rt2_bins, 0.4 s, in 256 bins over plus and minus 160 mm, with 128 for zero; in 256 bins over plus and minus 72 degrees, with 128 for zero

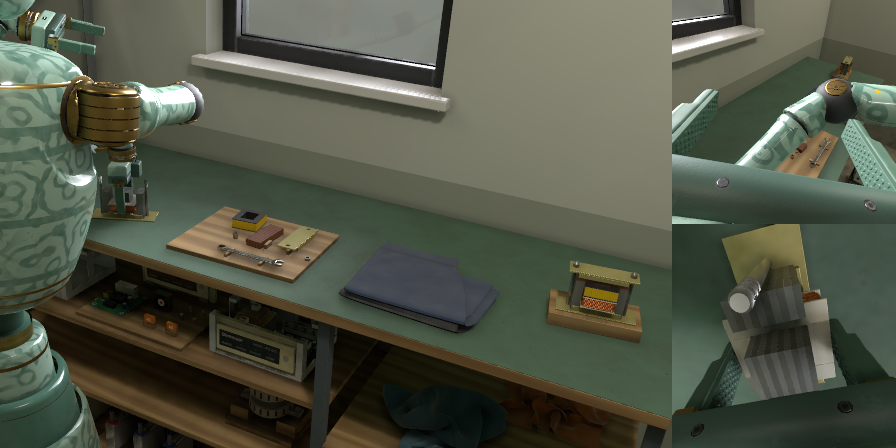R 499 -7 38, 0 -1 -100, 96 27 0, 72. L 400 -11 472, 38 -91 -18, -92 -35 -15, 110. Base. Camera -1065 -927 815, 89 20 -42, 25 -97 7

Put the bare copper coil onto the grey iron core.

0 128 129 127 128 128 128 52 128 128 128 128 128 128 0 128 128 128
